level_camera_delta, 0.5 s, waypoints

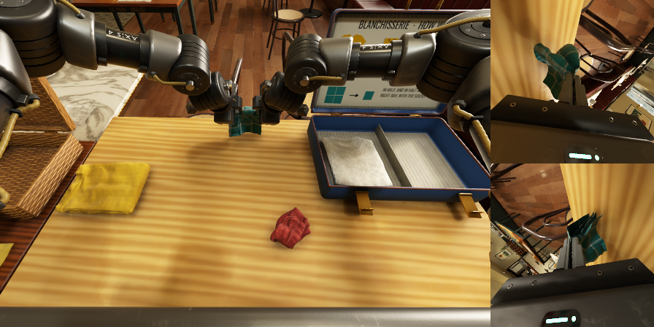R 48 421 544, -20 73 66, -2 67 -75, 3. L -33 421 545, 23 73 65, 3 -67 74, 3. Base. Head 0 52. Camera 557, 0 79 61, 100 0 0

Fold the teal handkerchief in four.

R499545478500500500502 L499532478500500500497 B500500500 E503501
